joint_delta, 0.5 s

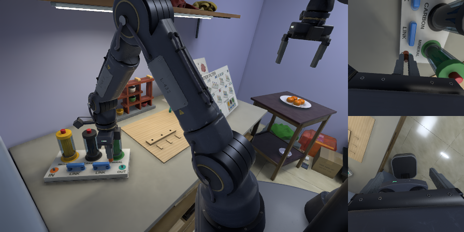R joints -40 26 -10 62 -13 102 29, 440 -64 485, 0 0 -100, 0 -100 0, 110. L joints 54 21 -11 104 -8 38 47, 237 563 117, 0 0 -100, 97 25 0, 9. Torso joints 574. Base. Camera -250 300 603, 86 6 -50, 12 -99 8

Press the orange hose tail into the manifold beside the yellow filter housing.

L614626470206615652510491 B500500500
